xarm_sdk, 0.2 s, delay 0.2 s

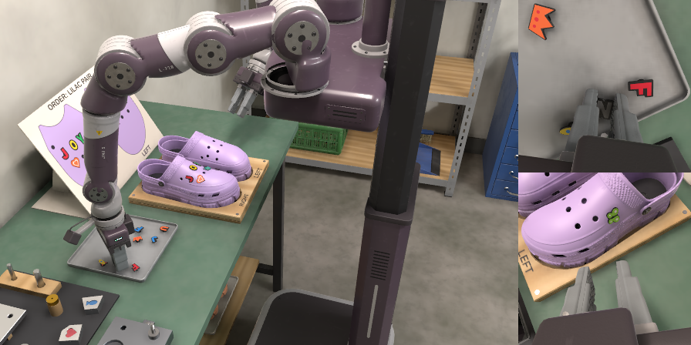R 329 -183 141, 28 65 -70, 94 -33 7, 24. L 422 362 19, -2 -1 -100, -76 64 1, 16. Base. Camera -174 1099 903, 26 -77 -58, -95 -31 -1
right.set_servo_cartesian([329.5, -183.1, 141.4, 174.6, -45.0, 74.4])
right.set_gripper_position(217)
left.set_servo_cartesian([422.0, 361.5, 18.9, 179.5, -0.8, -130.1])
left.set_gripper_position(143)
base.move(0.0, 0.0, 0.0)

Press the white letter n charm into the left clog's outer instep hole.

right.set_servo_cartesian([329.5, -182.9, 141.2, 174.6, -45.0, 74.4])
left.set_servo_cartesian([420.5, 352.4, 26.9, 179.0, -2.2, -130.9])
left.set_gripper_position(0)
